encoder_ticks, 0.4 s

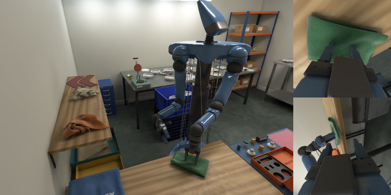R joints 35 -13 100 72 -70 4, 477 -249 833, 78 54 -31, -26 -18 -95, 70. L joints -28 42 50 -3 -81 15, 647 -69 832, 20 -5 -98, -23 -97 0, 56. Torso joints 655. Base. Camera 1466 -145 1676, -87 -23 -44, -25 97 -2
2443,1904,3181,2864,1254,2091,70,1733,2528,2617,2013,1129,2217,56,655,0,0,2048

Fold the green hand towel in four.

2443,1904,3181,2864,1254,2091,70,1729,2525,2620,2030,1132,2150,56,655,0,0,2048
